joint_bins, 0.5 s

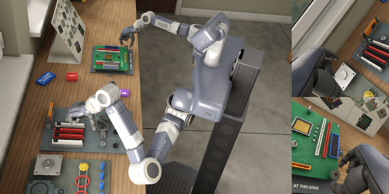R joints 66 83 -86 57 92 -54 -18, 596 -491 53, -1 0 -100, 100 9 -1, 23, tips 15 20 124, 15 72 125, 6 43 74, -10 40 66, -21 39 60. L joints 80 84 -47 102 80 -97 15, 431 395 251, 1 1 -100, -100 0 -1, 72, tips 15 13 123, 15 -106 123, 6 -43 74, -10 -40 66, -21 -39 59. Torso joints 460. Base. Camera -51 1276 1293, 19 -73 -66, -93 -35 11

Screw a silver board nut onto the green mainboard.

131 129 114 138 114 141 165 39 127 127 128 127 130 128 128 128 128 128 128 128 128 128 129 128 128 128 128 128 128 128 192 128 128 128 128 128 128 128 128 128 128 128 128 128 128 128 128 128 128 128
